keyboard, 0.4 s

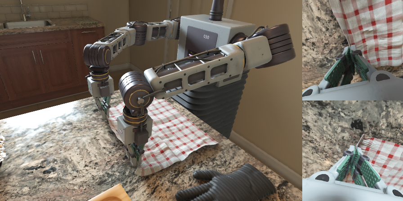R -174 460 670, 0 100 -1, 86 0 51, 2. L -38 459 439, -4 100 5, 86 1 52, 2. Camera 493, 2 51 86, 100 -3 0

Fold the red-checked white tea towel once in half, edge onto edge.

R> d29 r49 w19 k3 j5 x2 L> d28 r48 w17 k2 j4 x2
